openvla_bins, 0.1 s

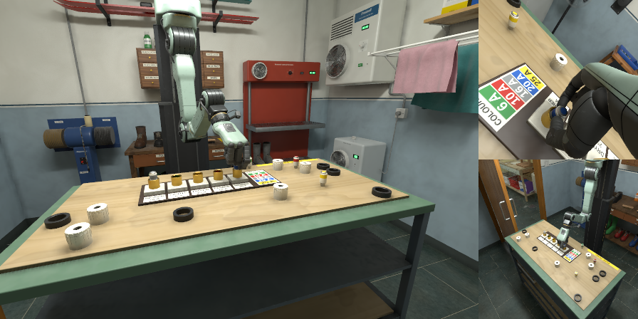R -8 32 773, 2 96 27, 54 22 -81, 8, tips 22 37 128, 24 73 131, 8 54 76, -14 51 68. Base. Camera 300, -2 -96 -27

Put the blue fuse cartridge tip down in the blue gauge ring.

127 129 128 128 126 127 0 128 126 129 128 130 129 128 128 128 128 128 128 128 128 128
